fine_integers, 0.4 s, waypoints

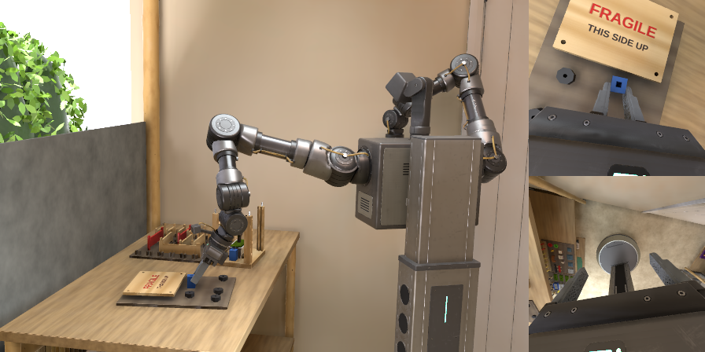R 380 -69 289, 0 0 -100, 0 -100 0, 110. L 25 719 39, 10 52 -85, 98 -18 0, 23. Base. Camera -1728 924 618, 96 -23 -15, -22 -97 2
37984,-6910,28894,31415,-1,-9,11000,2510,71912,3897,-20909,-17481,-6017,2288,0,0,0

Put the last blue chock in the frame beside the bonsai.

37982,-6918,28895,31418,0,-7,11000,2692,71829,6767,-20828,-17567,-5994,0,0,0,-5
